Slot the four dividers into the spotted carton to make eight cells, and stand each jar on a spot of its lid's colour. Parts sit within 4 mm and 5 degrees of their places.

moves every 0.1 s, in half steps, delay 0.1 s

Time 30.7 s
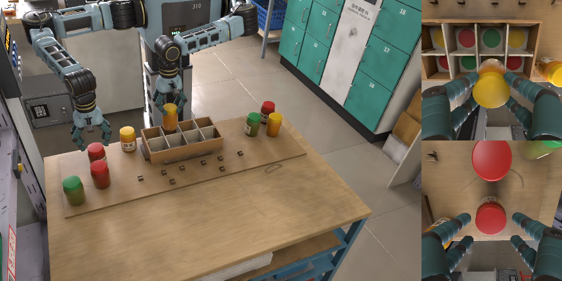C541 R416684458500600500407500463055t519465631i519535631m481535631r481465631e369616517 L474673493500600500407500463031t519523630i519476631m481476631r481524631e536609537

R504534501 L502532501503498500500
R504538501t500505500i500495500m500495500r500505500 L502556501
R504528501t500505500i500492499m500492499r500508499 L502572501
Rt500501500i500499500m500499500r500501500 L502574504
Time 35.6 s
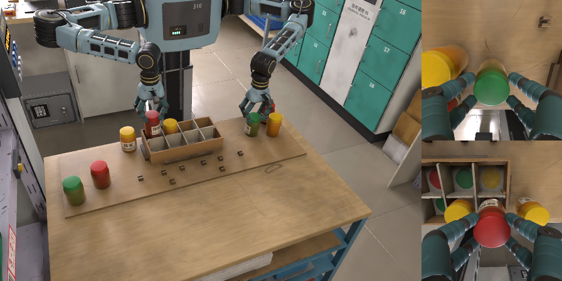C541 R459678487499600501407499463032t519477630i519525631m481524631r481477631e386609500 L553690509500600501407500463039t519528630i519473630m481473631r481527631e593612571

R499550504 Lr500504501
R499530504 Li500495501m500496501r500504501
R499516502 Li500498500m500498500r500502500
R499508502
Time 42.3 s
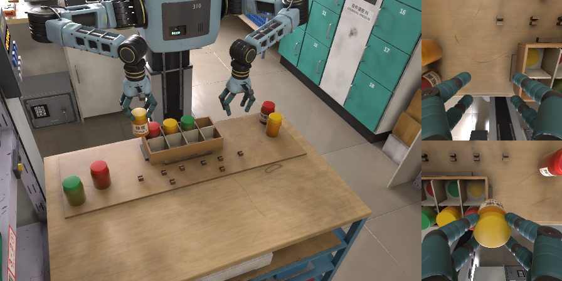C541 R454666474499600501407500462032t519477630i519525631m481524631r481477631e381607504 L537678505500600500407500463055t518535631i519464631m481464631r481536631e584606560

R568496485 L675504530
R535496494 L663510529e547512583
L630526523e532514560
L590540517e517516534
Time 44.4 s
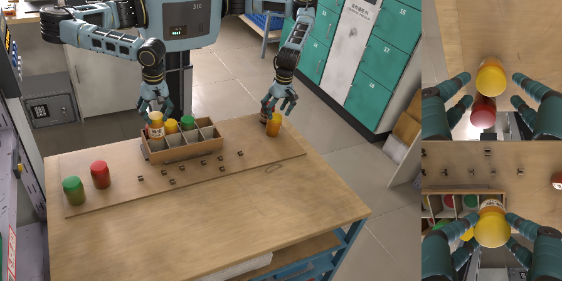C541 R465666471500600500407500462032t519477630i519525631m481524631r481477631e393604496 L573684510500600500407500463054t518534631i519465631m481465631r481535631e597610580

R502586504e514520488 L500528503t500497499i500505499m500505499r500495499
R500592503500500500500e517520488 Lt500491498i500514497m500514497r500487498
R499590504 L499506504t501500500i500501500m500501500r500499500
R499572504 Lt500502501r500502501
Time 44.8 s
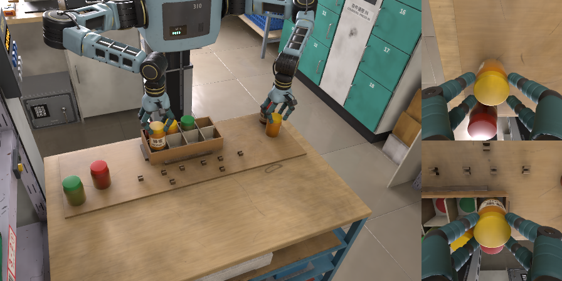C541 R466678471499600500407499463032t519477630i519525631m481524631r481477631e395607495 L573689510500600501407500463039t518528630i519473630m481473630r481528630e597612579

R499550504 Lt500504501i500495501m500496501
R499530504 Lr500502501
R498516503 Lt500501500i500499500m500499500
R499508502
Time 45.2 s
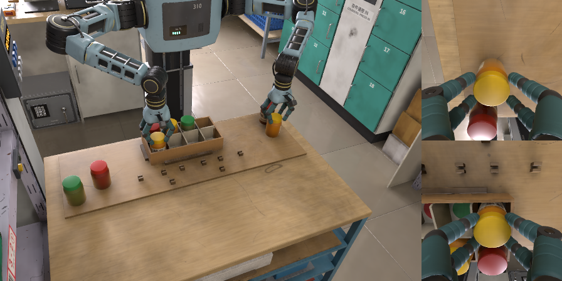C541 R465688471499600501407499463032t519477630i519525631m481524631r481477631e396610494 L573690510500600500407500463044t518530631i519470631m481470631r481529631e597612579

Lt500499500
hold
hold
hold
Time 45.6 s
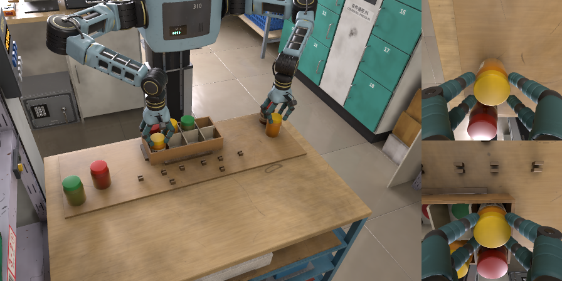C541 R465689471499600500407499463032t519477630i519525631m481524631r481477631e396610494 L573690510500600500407500463043t519529631i519470631m481470631r481530631e597612579

hold
Rt500510497i500483494m500483494r500517494 L500502500t500495500i500505500m500505500r500495500
R499500502t500501500i500501500m500501500r500501500
Rt500498500i500502500m500502500r500498500 L500504500t500494500m500505500r500495500
R499494502t500496500i500504500m500504500r500496500 Lt500500499i500499500m500500501r500494500
R499472502t500490500i500509500m500510500r500488500 Lt500495498i500507498m500507498r500492498
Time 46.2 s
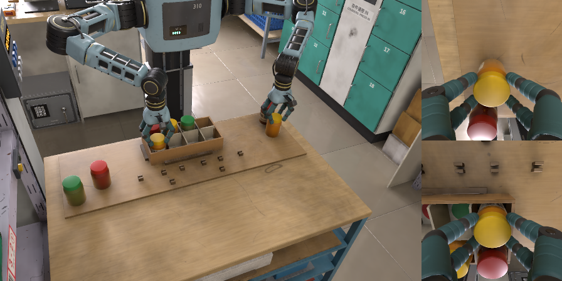C541 R465689471499600500407499463036t519475630i519527631m481526631r481476631e397610494 L573690510500600500407500463037t519526632i519473631m481473631r481526631e597612579

R494448498t499488500i500511500m500511500r500487500 L499498502t500487496i500520494m500521493r500481494
R468434475t499492500i500506500m500507500r500491500 L500484503t500480493i500531488m500532487r500471488
R435436449t500498500r500497500 L497462500t500482494i500528490m500529489r500473489
R402454424 L482426496t500482494i500528489m500529488r500472488
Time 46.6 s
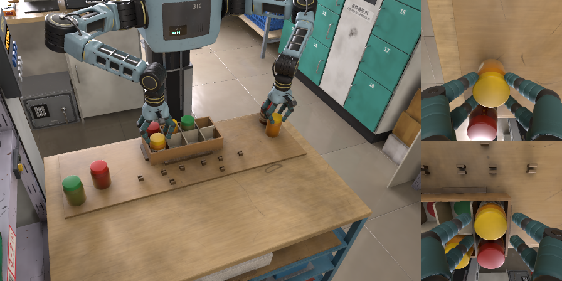C541 R464683470499600500407499463056t518464631i519536631m481535631r481464631e395609495 L573690510500600501407500463032t519524630i519475630m481475631r481524631e597612579

R379474408 L459400488t500480493i500530487m500531486r500469486
R366488398 L419402474
R362498394500500500500e470506522 L380426462e460464431
R365504394 L352456453t499481493i500531487e443474407
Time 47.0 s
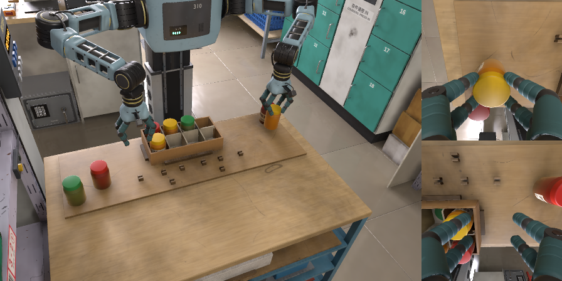C541 R448678457500600501407500463056t519464631i519536631m481536631r481464631e386610500 L568678508500600500407500462031t520523630i519476630m481476631r481524631e596608578

R371512399 L339478450e429482396
R398526420 L333492448e416490393
R428538446 L331498449499500502500
R461534472 L333498451
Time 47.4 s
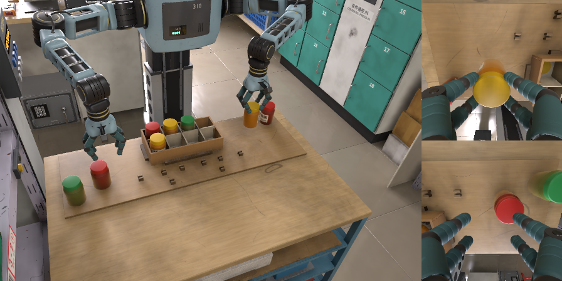C541 R428679441501600502407501463056t519464631i519536631m481536631r481464631e384610502 L545673500501600501407501463031t519523630i519476630m481476631r481524631e586604563

L340498451
L364498460
L394498470
L434498484
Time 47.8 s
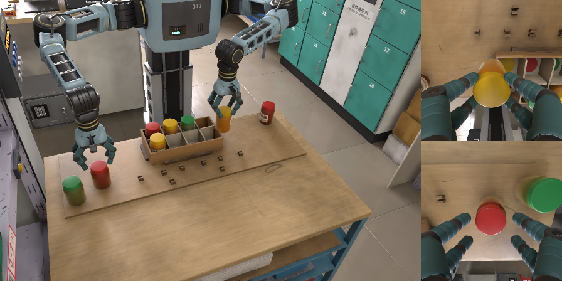C541 R423684437500600501407500463056t519464631i519536631m481536631r481464631e385612501 L520673492501600501407501463031t519523630i519476630m481476631r481524631e570605548

L468498493
hold
hold
R500498503
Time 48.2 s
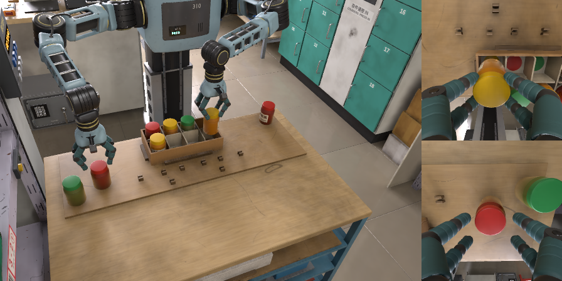C541 R423684437500600501407500463056t519464631i519536631m481536631r481464631e385612501 L511673489500600500407501462031t519523630i519476630m481476631r481524631e563605544

hold
R500502503t500505500i500495500m500495500r500505500 L500500503
R503518502 L501512506
R503534502t500505500i500495500m500495500r500505500 L501530506
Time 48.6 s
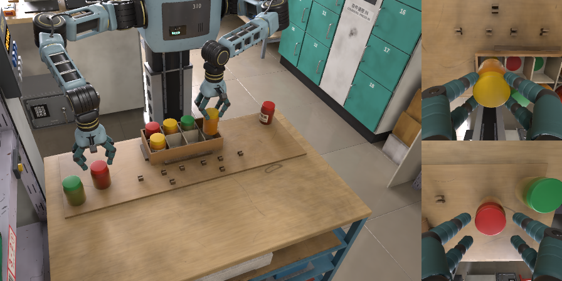C541 R423684437500600501407500463054t519466631i519535631m481535631r481465631e385612501 L511673489500600500407500462031t519523630i519476630m481476631r481524631e563606544

R503536502i500496500m500496500r500504499 L501552506
R503528502t500509498i500486497m500486497r500514497 L502568504
Rt500503500i500494499m500494499r500506499 L502570504
Rt500499501i500502501m500502501r500498501 L501564506
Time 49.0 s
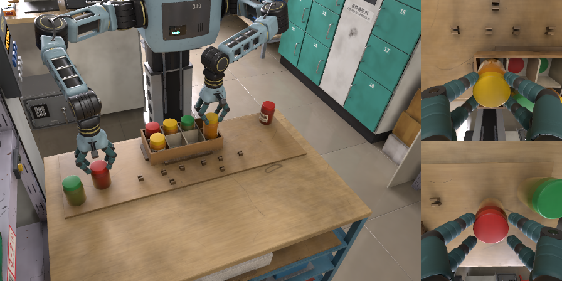C541 R423689437500600501407500463040t519472630i519528630m481528631r481472630e386613500 L511680489500600500407500462031t519523630i519476630m481476631r481524631e563609544

Rt500496501m500505501r500495501 L500546503
Rt500497501i500504501m500505501r500495501 L500530503
Rt500499500i500502500m500502500r500498500
hold
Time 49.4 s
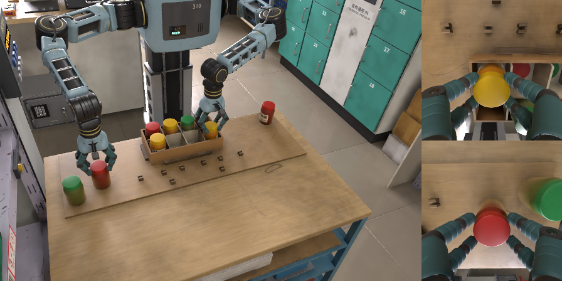C541 R424690437500600501407500463043t519470631i519529631m481529631r481470631e386613500 L511689489500600500407500463031t519523630i519476630m481476631r481524631e562613543

Ri500499500r500501500 L502500504
Ri500499500
Li501531487m501531486r501469486
Li501531487m501531486r501469486
Lt499481494i501531487m501531486r501469486
Li501531487m501531486r501469486
Li501531487m501531486r501469486
R502496504 Li501531487m501531486r501469486
Li501531487m501531486r501469486
Li501531487m501531486r502469486
Li502531487m502531486r502469486
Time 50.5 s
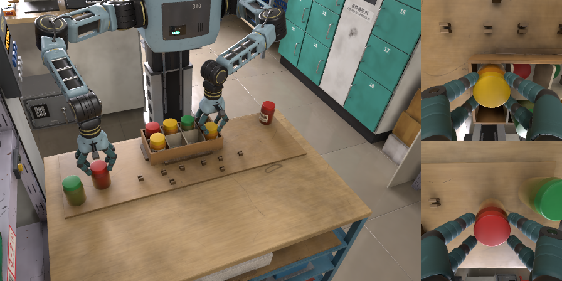C541 R424690437500600501407500463043t519470631i519530631m481530631r481471631e386613500 L511689489500600500407500462031t519523630i519476630m481476631r481524631e562614543

Li502531487m502531486r502469486
Li502531487m502531486r502469486
Li502531487m502531486r502469486
R502500501t500505500i500495500m500495500r500505500 L500502503t499490498i501516495m501517495r501483495
R502502501 L500500503t501500500i500501500m500501500r500501500
Rt500505500i500495500m500495500r500505500 Lt500502500i500498500m500498500r500502500
R500502503t499500500i500500499m500495500r500505500 Lt500504500i500496500m500496500r500504500
Rt500504499i500494499m500494499r500505499 L500484503t499510500i500490500m500490500r500510500
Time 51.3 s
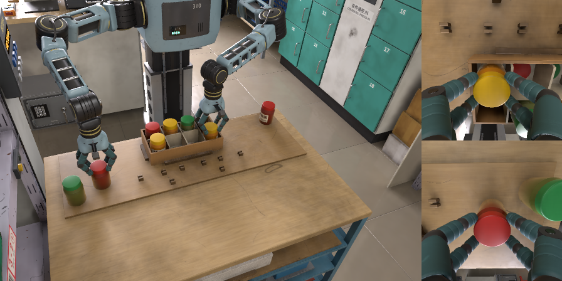C541 R424690437500600501407500463037t519474631i519527631m481527631r481475631e386613500 L511689489500600500407500462035t520525631i519474631m481474631r481526631e562614543

Rt500512496i500481494m500482494r500517494 L500456503t499511500i500489500m500489500r500511500
R500492503t500520493i500469488m500471488r500528488 L520436516t499508500i500493500m500493500r500507500
R500476503 L555432540t500502500i500498500
R502442504t500514496i500477492m500478492r500522492 L594446568e595456564
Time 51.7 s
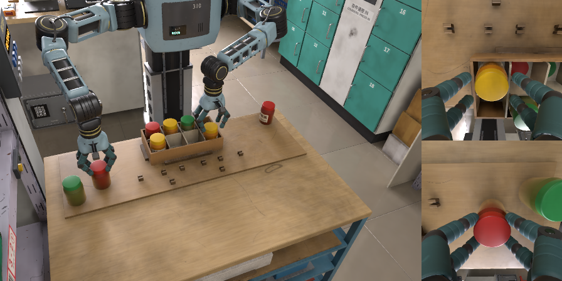C541 R424690437500600501407500463033t519476630i519525631m481524630r481477630e386613500 L511685490500600500407500462055t519536631i519464631m481465631r481535631e563611544

R506398505t500516495i500474491m500476491r500524491 L623466589
R525372517t499518494i500471489m500473489r500527489 L641484602
R554370538t499520493i500468487m500470487r500530487 L647494607
R590396560 L647498607
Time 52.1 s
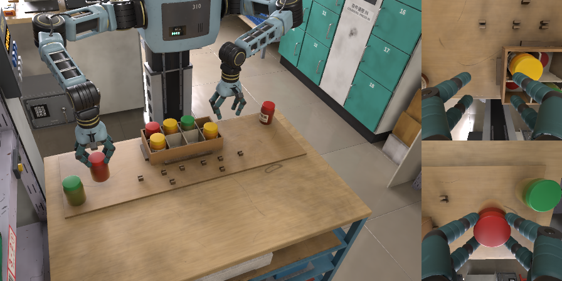C541 R424679437500600500407500463032t519476630i519525631m481524630r481477630e384611501 L528678501500600499407500462055t519535631i519464631m481464631r481536631e580605556

R618432580500500500500e519472489 L647500607
R637464592e530474481 L647502607
R646484599e545474472 L643506607
R651494603e557476466 L625518593
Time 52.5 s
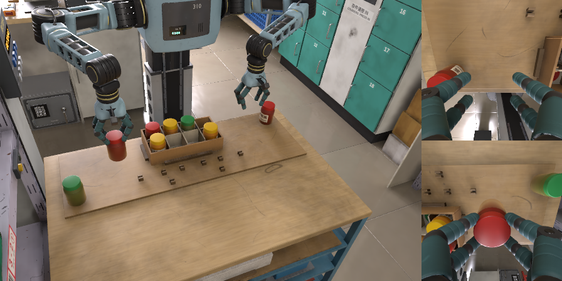C541 R440666447500600500407500463032t519476630i519525631m481524630r481477630e386607501 L551677517500600499407499462055t519535631i519464631m481464631r481536631e596605578

R651496603e571476461 L594536571
R651498603e583476458 L560542547
R650500600e596478458
R649500601e606478461 L511516511
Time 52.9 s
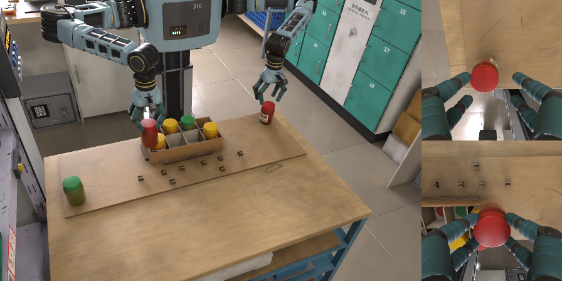C541 R464665462499600499407499463032t519477630i519525631m481524630r481477630e395603495 L568682529500600499407499462055t519535631i519464631m481464631r481536631e601609596

R648498600e616480466
R633498594e612486473
R609498578e598488482
R576500555
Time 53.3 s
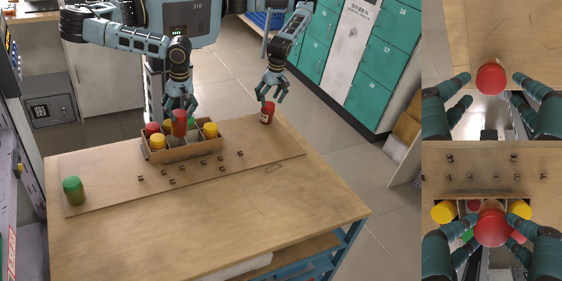C541 R486665477499600500407499463032t519476630i519525631m481524630r481477630e412599490 L569684530500600500407500463055t519535631i519464631m481464631r481536631e602609597

R543498533
R518498516
hold
hold
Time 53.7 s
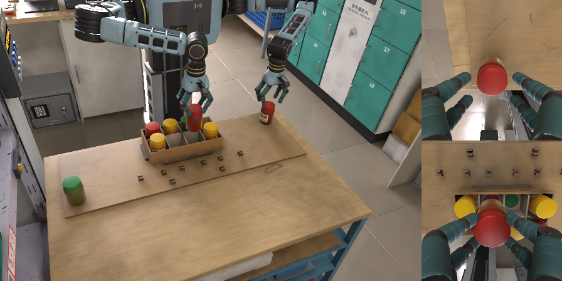C541 R496665483499600500407499463032t519477630i519525631m481524630r481477630e421598489 L569684530500600500407500463055t519535631i519464631m481464631r481536631e602609597

hold
hold
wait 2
R496500499 L497498500
hold
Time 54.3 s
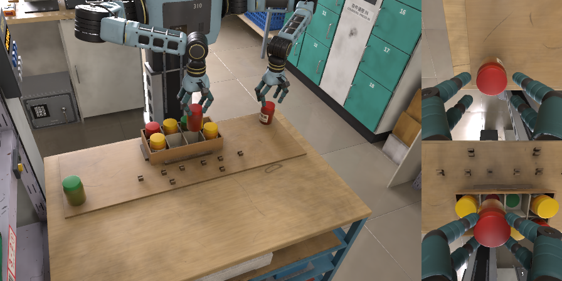C541 R496665483500600500407500463032t519477630i519525631m481524630r481477630e421598489 L569684530500600500407500462055t519535631i519464631m481464631r481536631e602609597

hold
hold
hold
R496518505 L498520503t500495500i500505500m500505500r500495500
R495540506499500502500 L498538503
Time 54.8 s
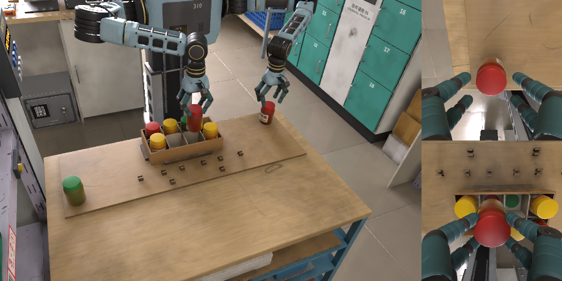C541 R496665483500600500407500463032t519477630i519525631m481524630r481477630e421599488 L569684530500600500407500462055t519535631i519464631m481464631r481536631e601609597

R495568506 L499540502t500495500i500505500m500505500r500495500
R498584503 L499530502i500505500m500505500r500495500
R498594503 Lt500491498i500514497m500514497r500486497
R498590503 Lt500497499i500505499m500505499r500495499
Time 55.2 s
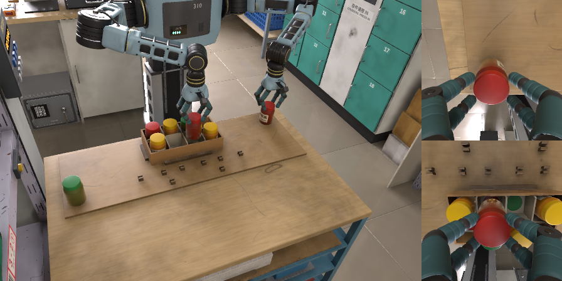C541 R496676484499600500407499463032t519476630i519525631m481524630r481477630e422602488 L569689530500600500407500462043t519529631i519471631m481471631r481529631e601611596

R498574503 Lt500502501i500498501m500498501r500502501
R498552503 Li500495501m500495501r500505501
R498530503 Lt500503501i500496501
R498516503 Lm500498500r500502500
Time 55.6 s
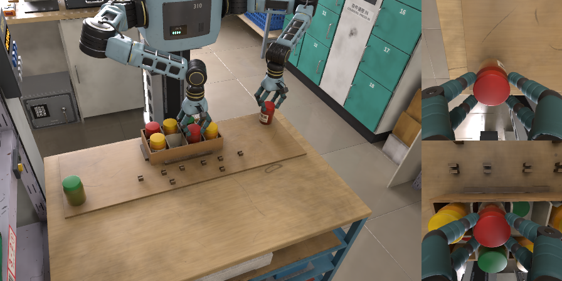C541 R496688484499600500407499463032t519477630i519525631m481524630r481477630e424608487 L569690530500600500407500462043t519529631i519471631m481471631r481529631e601611596

R499508502 Lt499500500i500499500
R499502502 Li500501500
Li500501500
hold
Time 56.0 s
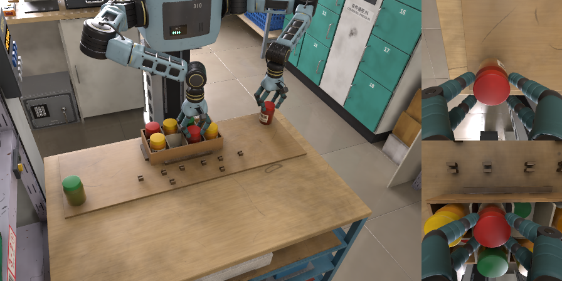C541 R496689484499600500407499463032t519477630i519525631m481524630r481477630e424609486 L569690530500600500407500462044t518530631i519470631m481470631r481530631e601611596

hold
Rt500510498i500483495m500484495r500516495 L500502500t501495500i500505500m500505500r500495500
Rt500499500i500501500m500499500r500500501 L501504498
Rt500498500i500502500m500502500r500498500 Lt500495500i500505500m500505500r500495500
R499496502t500496500i500504500m500504500r500496500 Lt500500499i500500499m500505500r500495500
R499474502t500491500i500509500m500510500r500489500e496482502 Lt500495498i500507498m500507498r500493498
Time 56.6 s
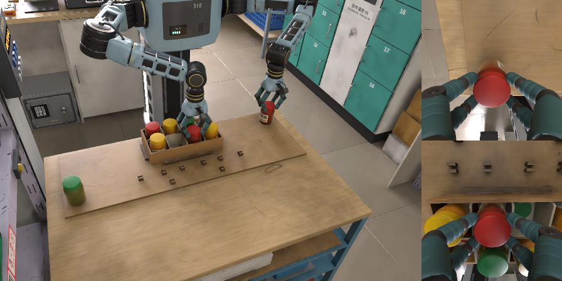C541 R496689484499600500407499463037t519474630i519527631m481526631r481475631e424609486 L569690530500600500407500463037t519526631i519474631m481474631r481526631e601612595

R492448497t499489501i500510500m500511500r500488500 L499498502t500487496i500519494m500519494r500481494
R464434477t499493500i500506500m500507500r500492500 L499484502t500480494i500529489m500528489r500471488
R430436453t500498500r500497500 L493464499t500485495i500523492m500522492r500477491
R394454427501500498500 L467434490t500485495i500524491m500524491r500476491
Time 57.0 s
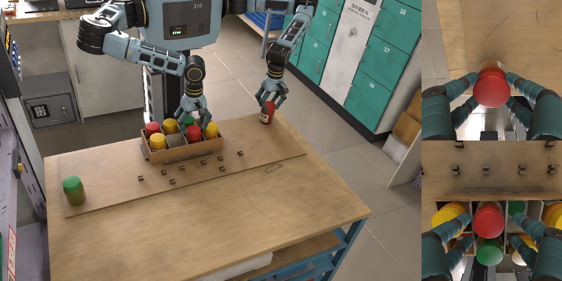C541 R494682482499600500407499463055t518464631i519536631m481535631r481465631e422606487 L570690530500600500407500462032t519524630i519476630m481476631r481524631e601612595

R371476412 L436416478t499483494i500527489m500527489r500473489
R358490402 L396416461t499482494i500529488m500529488r500471488e476458420
R355498399e406510533 L367432449t499480493i500531486m500531486r500469486e461458388
R355500399 L348446442e445460368
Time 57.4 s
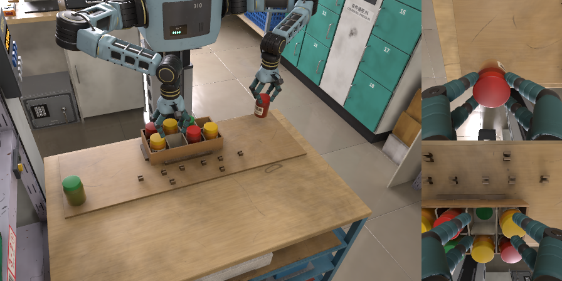C541 R475678468500600500407500463055t519465631i519536631m481535631r481464631e405606490 L560678526500600500407500462032t519523630i519476630m481476631r481524631e600608591

R356500398 L339458440e429468361
R357500401 L334462439e413474361
R357500401 L332464439e401476370
R357500401 L333464441
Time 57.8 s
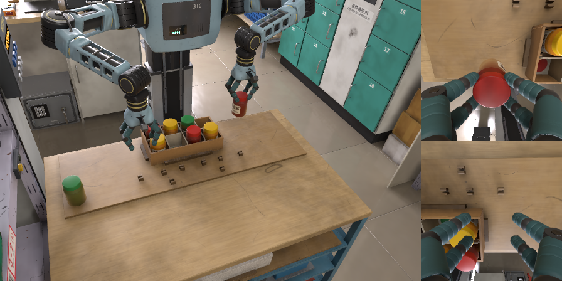C541 R452678452501600501407501462055t519465631i519536631m481535631r481464631e393607496 L535671516501600501407501462032t519523630i519476630m481476631r481523631e591602570

R357500401 L341464444
R357498401 L365470452
R358500402 L393476465
R362502404 L435484479
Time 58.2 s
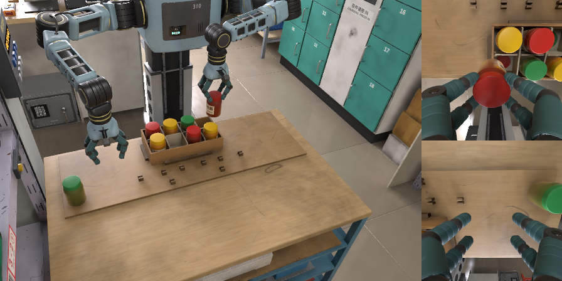C541 R430678436501600501407501462055t519465631i519536631m481536631r481464631e388610499 L511667507501600501407501463032t519523630i519476630m481476631r481523631e574599552

R372508410
R400522430 L490496497
R431536451
R463532473
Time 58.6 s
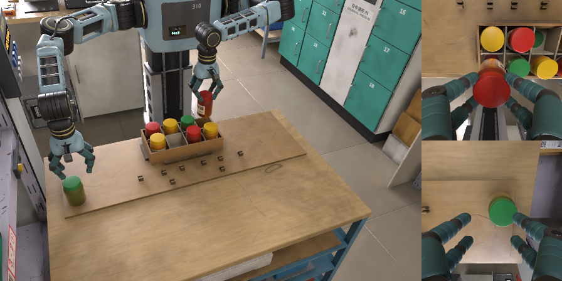C541 R411680422501600501407501463055t519465631i519536631m481536631r481464631e392612496 L505665505500600500407500462032t519523630i519476630m481476631r481523631e567599548

R483520489
hold
hold
hold
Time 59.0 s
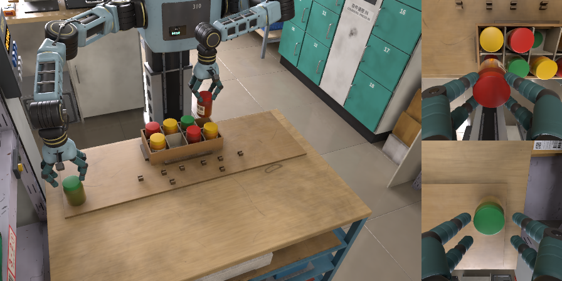C541 R407684419500600501407500463055t519465631i519536631m481536631r481464631e395615494 L505665504500600500407500463032t519523630i519476630m481476631r481523631e567599548

hold
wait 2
R503498505 L502498504
R505496507 L503498505
hold
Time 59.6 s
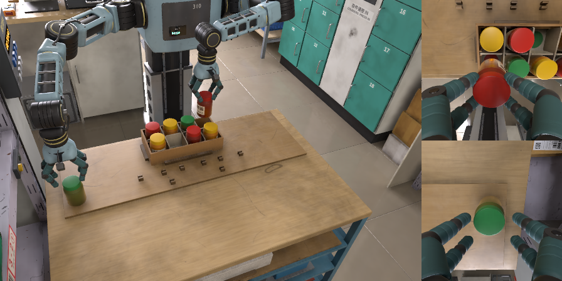C541 R407684419500600500407500463055t519465631i519536631m481536631r481464631e395615494 L505665504500600500407500462032t519523630i519476630m481476631r481523631e567599548

hold
L502496504
hold
R500498503
hold
R503506502t500505500i500495500m500495500r500505500 L500508503
R505526504 L500528503503500500500
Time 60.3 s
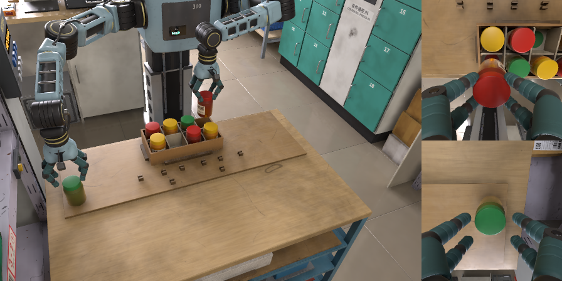C541 R407684420500600500407500463055t519465631i519536631m481536631r481464631e395614494 L505665505500600500407500462032t519523630i519476630m481476631r481523631e567599548

R506536502t500505500i500495500m500495500r500505500 L500552503
R506534502t500504500i500493499m500493499r500507499 L500574503
R503522502t500501500i500498500m500498500r500502500 L502586504
L502592504
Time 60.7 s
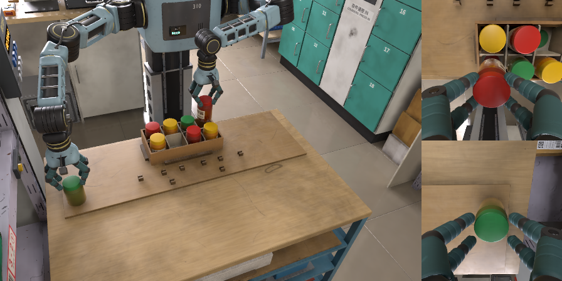C541 R408689419500600501407500463043t519470631i519530631m481530631r481470631e396616494 L505672505500600502407501463032t519523630i519476630m481476631r481523631e567602547

L501584506
L501564506
R501498506 L501542506
L500524503
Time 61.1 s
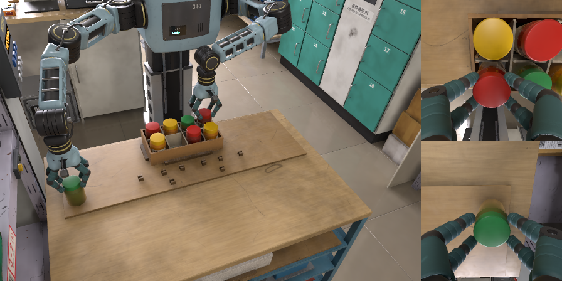C541 R408690419500600500407500463043t519471631i519529631m481529631r481471631e396617493 L505686505500600502407501462032t519523630i519476630m481476631r481523631e566609545

L500514503
hold
hold
hold
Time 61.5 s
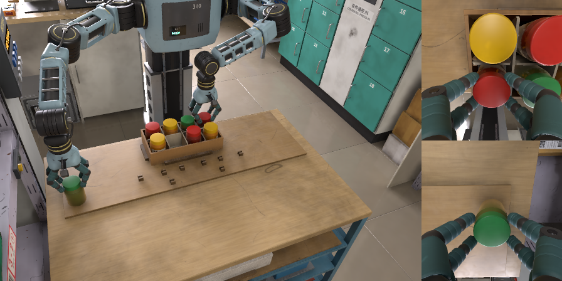C541 R408690419500600500407500463043t519470631i519529631m481529631r481471631e396617493 L505689505500600502407501463032t519523630i519476630m481476631r481523631e565610545

R500500503t500504500i500495500m500496500r500505500 Lt500489497i500518494m500518494r500482494
Lt500499500i500502500m500502500r500498500
Rt500504500i500495500m500495500r500505500 L502498501t500502500i500498500m500498500r500502500
R502500504t500499500i500501500m500496500r500500501 L502492501t500504500i500496500m500496500r500504500
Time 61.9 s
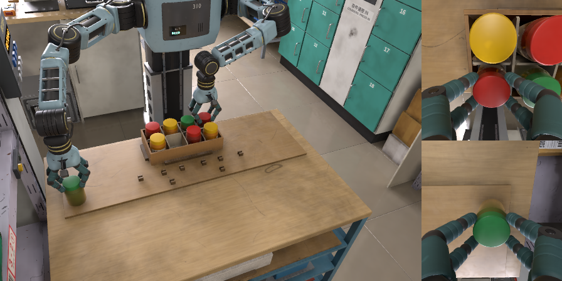C541 R408690419500600500407500463037t519473631i519527631m481526631r481474631e396617493 L505689505500600501407501463034t519525630i519474631m481475631r481525631e565610545

Rt499500500i500499500m500499500r500501500 L503470502t500509500i500491500m500491500r500510500
R502496504t500508498i500486496m500488497r500514496 L506442502t499511500i500489500m500489500r500511500e507466508
R502480504t500517495i500475491m500477492r500525491 L530410503t499507500i500493500m500492500r500508500
R502456504m500477492e499478502 L560392504i500497500m500497500r500503500e522462517
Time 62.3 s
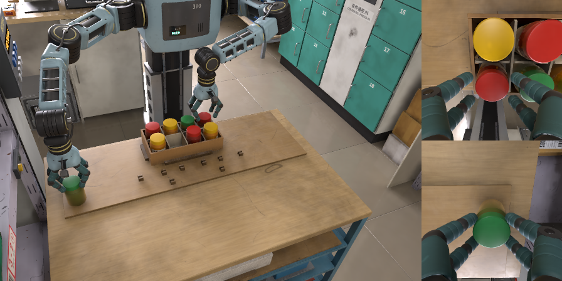C541 R408690419500600500407500463034t519474630i519525631m481524631r481475631e396617493 L506684505500600501407501462053t519534630i519466631m481466631r481534631e566609546

R505412507i500476491m500476491r500524491 L606406504499500502500t500500501e573454559
R512376514t499517495i500473489m500473489r500527489 L640432506e587472573
R543366539t499519494i500470487m500471487r500530487 L664460504
R578380566t499519493i500469486m500470486r500531486 L666478505
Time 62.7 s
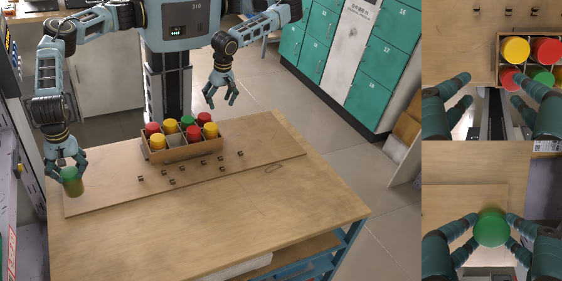C541 R409678420500600500407500463032t519476630i519524631m481523631r481476631e394612495 L521671504500600500407500462055t518536631i519464631m481464631r481536631e576601553

R609418591 L644488504498500499500
R630454607 L613494505
R640480617 L572498503
R644492621
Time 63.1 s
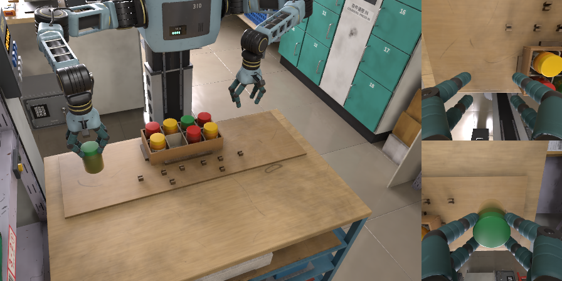C541 R426665433499600500407499462032t519476630i519524630m481523631r481477631e388606499 L543668504499600500407499462055t518535631i519464631m481464631r481536631e587602565

R646496622e513488493 L515500504
R648496623e528484484
R649496624e545478475
R649498624e556474470
